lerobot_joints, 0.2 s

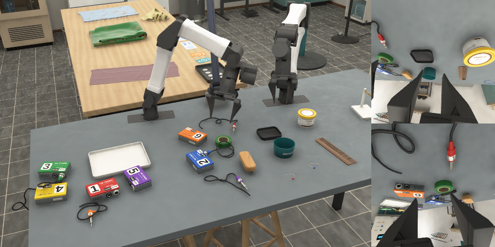R joints 64 18 97 73 127 92, 260 -44 71, 49 -37 -79, 46 88 -13, 75. L joints 33 -33 133 49 98 15, 250 193 112, 51 -16 -84, 28 96 -1, 45. Camera 1529 -363 831, -85 12 -51, 17 99 -4
{"right_j1.pos": 64.0, "right_j2.pos": 18.4, "right_j3.pos": 96.9, "right_j4.pos": 73.1, "right_j5.pos": 127.1, "right_j6.pos": 92.0, "right_grip.pos": 100, "left_j1.pos": 33.1, "left_j2.pos": -33.3, "left_j3.pos": 133.2, "left_j4.pos": 48.6, "left_j5.pos": 98.5, "left_j6.pos": 14.7, "left_grip.pos": 61}

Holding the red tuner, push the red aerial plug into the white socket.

{"right_j1.pos": 57.2, "right_j2.pos": 13.1, "right_j3.pos": 102.2, "right_j4.pos": 70.2, "right_j5.pos": 127.4, "right_j6.pos": 88.3, "right_grip.pos": 100, "left_j1.pos": 45.0, "left_j2.pos": -28.1, "left_j3.pos": 133.0, "left_j4.pos": 46.1, "left_j5.pos": 103.8, "left_j6.pos": 24.3, "left_grip.pos": 61}
